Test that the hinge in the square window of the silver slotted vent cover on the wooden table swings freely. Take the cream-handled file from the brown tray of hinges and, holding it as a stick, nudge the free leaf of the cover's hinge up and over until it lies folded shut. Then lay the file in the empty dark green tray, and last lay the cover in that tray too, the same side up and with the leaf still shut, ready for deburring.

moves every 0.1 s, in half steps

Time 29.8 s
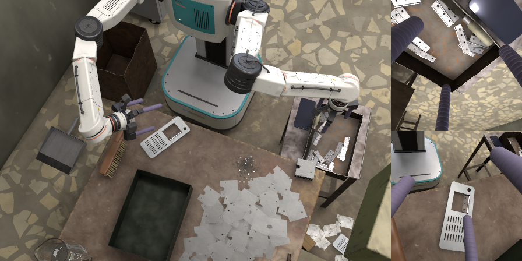C568 R432862414568555549562422502116e375827482 L607904420498600498447501585116e516806423

R508534473470480504500 L521556523508502496500e513548479
R508540473470480506500 L513544515e511534485
R506546474470478506500 L507530510500500498500
R507556476470478504500 L502516506
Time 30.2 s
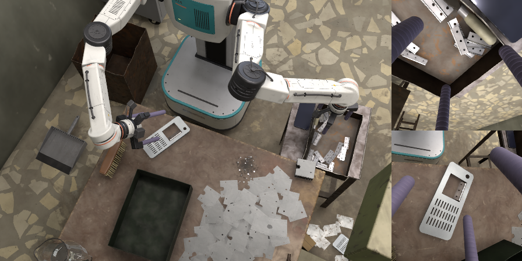C568 R434872407558568545562427529116e383829477 L610914423500600500447500585116e519814419

R507568478472482504500
R503564484478486503500e513538487 L498498502
R501548490486490501500e512532493
R500530496492496500500e506516498
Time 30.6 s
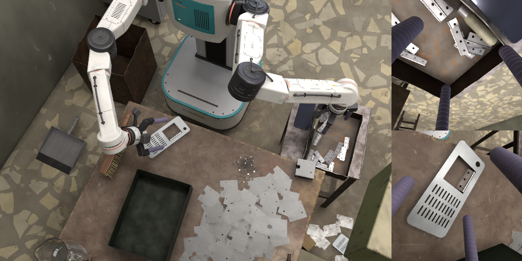C568 R435884404553574541559433545116e385836475 L610914423500600500447500585116e519814419

Re504508498 L500498502
hold
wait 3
R500498504
R500496506 L498496504
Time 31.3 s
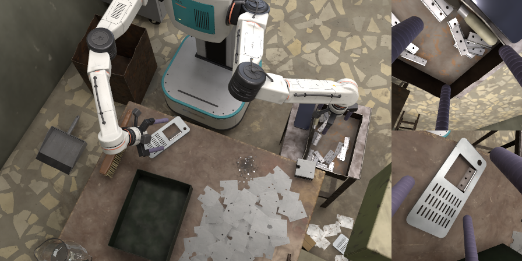C568 R435885403552575541559434546116e385836475 L610914423500600500447500585116e519814419

R498496506
R498496506
L500496502
hold
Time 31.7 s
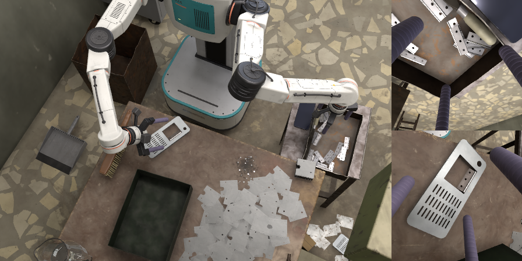C568 R435885404552575540559434546116e384836475 L610914423500600500447500585116e519814419

L500500504
L507512512
L513524521500502500500
L516530525
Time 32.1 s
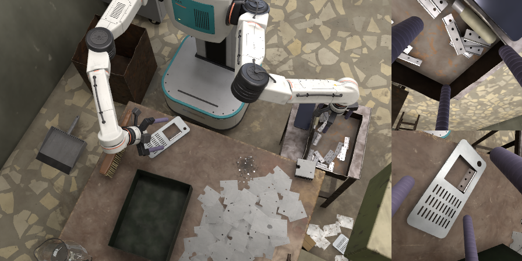C568 R435885404552575540559434546116e384836475 L612918426500600500448499585116e522815419

L513530523e517524491
L507528516e509528491
L503528510e508520494
L500526504e506516496
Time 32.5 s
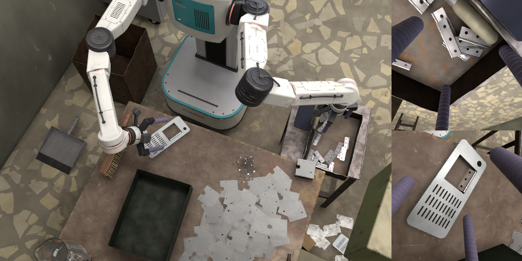C568 R435885404552575541559434546116e384836475 L613925429500600500448500585116e525820417

L498526502
L498522500
L498516496
L493510490
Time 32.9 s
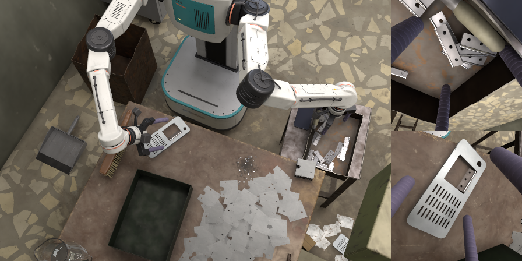C568 R435885404552575541559434546116e384836475 L613929428500600500448499585116e526822416

L491502485
L491500483
L493500482498502500500e488508499
L493498486
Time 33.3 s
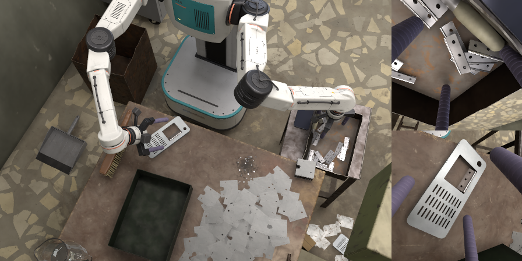C568 R435885404552575541559434546116e384836475 L612930424500600500448500586116e525823416

L495496490
L498494494
L498488494500500500500
L500482492
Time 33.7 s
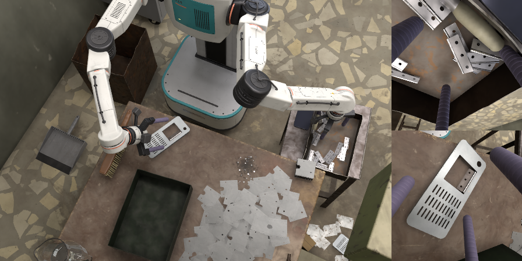C568 R435885404552575541559434546116e384836475 L611929423500600500449500586116e523822417

L502478492498502500500
L504474492498504500500
L505474490498504498500
L513478483494508496500e498498500
